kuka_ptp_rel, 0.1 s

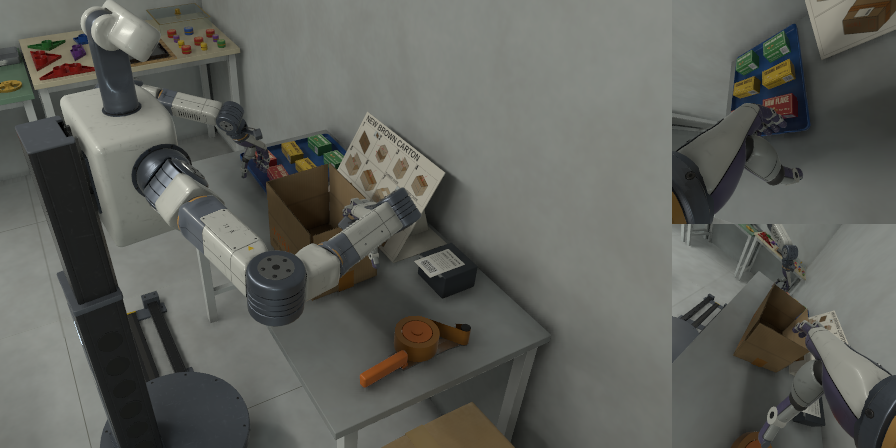R joints 42 86 -44 104 130 -69 -70, 429 -351 284, 3 17 -98, 21 96 17, 96, tips 15 -36 106, 21 130 107, 4 131 108, -13 130 104, -31 125 83. L joints 43 65 -64 112 43 -70 68, 488 324 105, -19 -6 -98, -93 -30 20, 72, tips 15 -3 124, 21 -90 126, 4 -91 125, -13 -91 122, -28 -92 108. Torso joints 743. Base. Camera -227 -1250 1154, 44 67 -59, 84 -55 0

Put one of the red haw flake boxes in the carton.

R: PTP_REL {A1 0.03, A2 0.04, A3 0.02, A4 0.20, A5 -0.07, A6 0.08, A7 0.17}
L: PTP_REL {A1 -0.06, A2 0.13, A3 0.01, A4 0.01, A5 0.04, A6 0.16, A7 -0.03}
L: GRIP(72.4)
SET_base({forward -0.2, left 1.5, turn_left -0.10})
